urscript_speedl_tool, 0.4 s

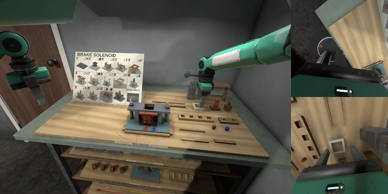R 301 390 621, 0 100 0, 15 0 99, 70. L -400 271 432, 0 100 1, 75 -1 66, 0. Base. Camera 448, 0 50 86, 100 0 0

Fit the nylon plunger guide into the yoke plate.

speedl(in_tool([0.005, -0.020, 0.002, 0.00, 0.00, -0.06]), a=5) # right
rq_move(93) # right
speedl(in_tool([0.000, 0.000, 0.000, 0.00, 0.00, 0.00]), a=5) # left
rq_move(255) # left
set_base([0.000, 0.000, 0.000])
